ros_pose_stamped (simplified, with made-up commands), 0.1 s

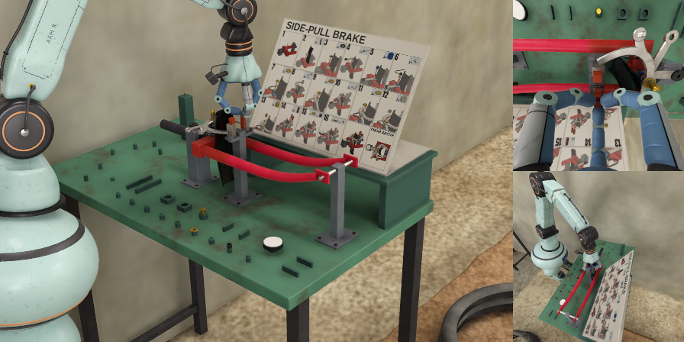R 375 -273 206, 0 -2 -100, 68 74 -1, 9, tips 0 -13 131, 10 6 130, -10 6 130. Base. Camera -977 -1106 826, 78 46 -43, 50 -87 -3
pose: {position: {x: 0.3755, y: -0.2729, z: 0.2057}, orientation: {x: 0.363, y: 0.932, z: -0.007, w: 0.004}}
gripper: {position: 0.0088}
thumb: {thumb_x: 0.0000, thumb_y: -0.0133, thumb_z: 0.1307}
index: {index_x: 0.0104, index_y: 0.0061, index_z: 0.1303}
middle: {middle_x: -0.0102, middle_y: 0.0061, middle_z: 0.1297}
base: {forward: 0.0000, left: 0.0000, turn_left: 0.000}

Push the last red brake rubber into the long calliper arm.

pose: {position: {x: 0.3755, y: -0.2729, z: 0.1997}, orientation: {x: 0.363, y: 0.932, z: -0.007, w: 0.004}}
gripper: {position: 0.0000}
thumb: {thumb_x: 0.0000, thumb_y: -0.0017, thumb_z: 0.1223}
index: {index_x: -0.0056, index_y: -0.0031, index_z: 0.1159}
middle: {middle_x: 0.0054, middle_y: -0.0029, middle_z: 0.1164}
